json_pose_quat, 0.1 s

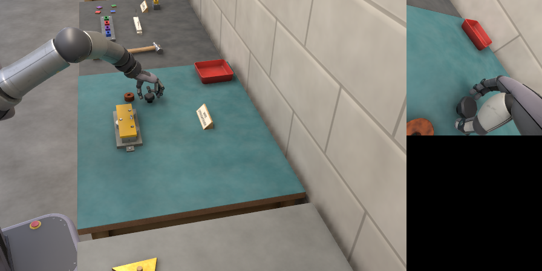R 570 -40 27, 0 0 -100, 98 -17 0, 47, tips 12 10 105, 20 69 106, 5 69 106, -8 34 55. Base. Camera 137 -1276 830, 37 70 -60, 89 -46 1
{"arm": {"position": [0.570, -0.040, 0.027], "rotation": [0.000, -0.766, -0.643, 0.002], "gripper": 0.047, "thumb": [0.012, 0.010, 0.105], "index": [0.020, 0.069, 0.106], "middle": [0.005, 0.069, 0.106], "ring": [-0.008, 0.034, 0.055]}, "base": [0.000, 0.000, 0.000]}

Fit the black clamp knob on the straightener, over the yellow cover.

{"arm": {"position": [0.569, -0.040, 0.025], "rotation": [0.000, -0.766, -0.642, 0.002], "thumb": [0.012, 0.009, 0.105], "middle": [0.005, 0.070, 0.106]}}
